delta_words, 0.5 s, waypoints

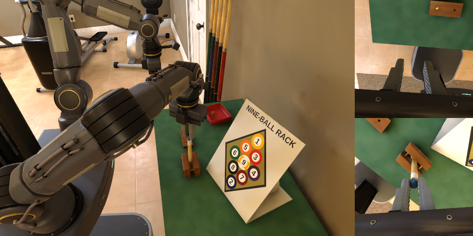R 0 558 617, 0 100 0, 84 0 -55, 12. L -115 499 853, 0 100 0, 13 0 -99, 30. Base. Camera 732, -4 62 78, 100 7 0

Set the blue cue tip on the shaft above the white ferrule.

R near 2 tipaway 0 close 12 L right 1 near 1 tipaway 0
